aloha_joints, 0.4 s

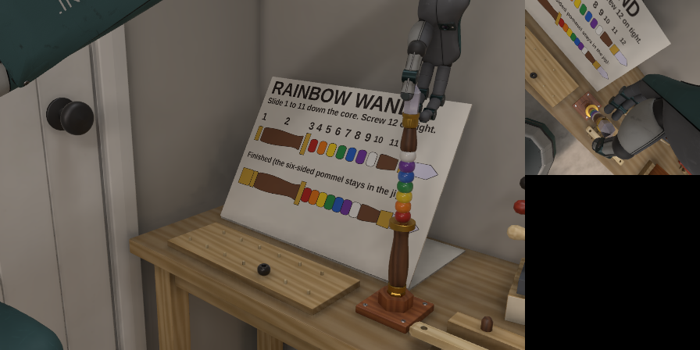R joints 27 53 39 88 -10, 612 -268 300, -58 18 -80, 76 -23 -60, 39, tips 15 19 124, 24 74 126, 7 74 126. Torso joints 632. Camera -128 -325 434, 90 32 -31, 33 -94 0
[0.467, 0.924, 0.684, 1.535, -0.169, 0.41, 0.015, 0.019, 0.124, 0.024, 0.074, 0.126, 0.007, 0.074, 0.126, 0.632]

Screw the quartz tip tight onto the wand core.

[0.412, 0.870, 0.783, 1.489, -1.052, 0.41, 0.015, 0.019, 0.124, 0.024, 0.074, 0.125, 0.007, 0.074, 0.126, 0.632]
